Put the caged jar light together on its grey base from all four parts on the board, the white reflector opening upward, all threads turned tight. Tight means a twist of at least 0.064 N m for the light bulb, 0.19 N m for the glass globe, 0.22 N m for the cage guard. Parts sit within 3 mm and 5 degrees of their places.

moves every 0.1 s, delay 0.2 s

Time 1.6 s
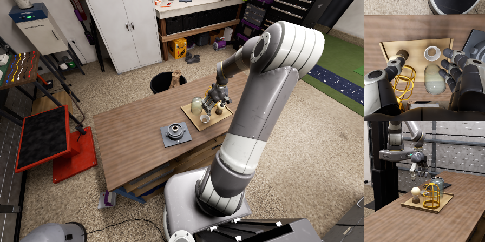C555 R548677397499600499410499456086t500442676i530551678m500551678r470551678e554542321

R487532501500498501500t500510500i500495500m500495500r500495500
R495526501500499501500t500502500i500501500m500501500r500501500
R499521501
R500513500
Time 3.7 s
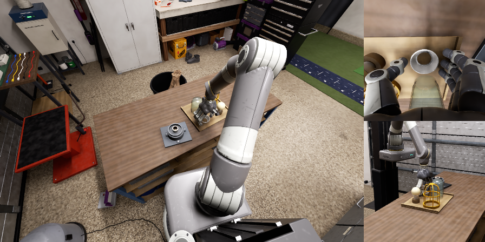C555 R543701398498600499411498454081t500447676i530551678m500551678r470551678e554556337

Rt500505500i500495500m500495500r500495500
Rt500505500i500495500m500495500r500495500
Rt500505500i500495500m500495500r500495500
Rt500500499i500495500m500500499r500495500
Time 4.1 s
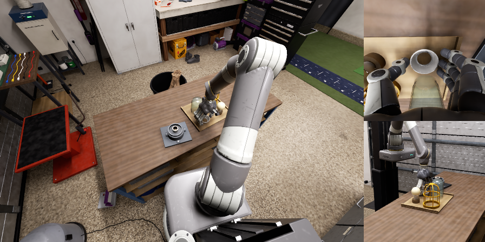C555 R543701398498600499411498454070t500452676i530545678m500546678r470545678e554556337

Rt500499500i500495500m500501500r500495500
Ri500495500r500495500
Ri500495500r500495500
Ri500495500r500495500
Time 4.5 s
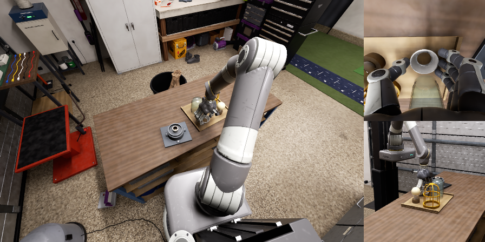C555 R543701398498600499411498454072t500452676i530539678m500547678r470539678e554556337

Ri500495500r500495500
Ri500495500r500495500
Ri500495500r500495500
Ri500495500r500499500
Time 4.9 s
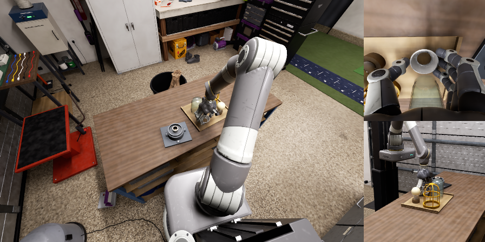C555 R543701398498600499411498454072t500451676i530534678m500546678r470534678e554556337

Ri500499500
Rt500504500m500498500r500499500
hold
R500496500
R499489500i500498499r500497499
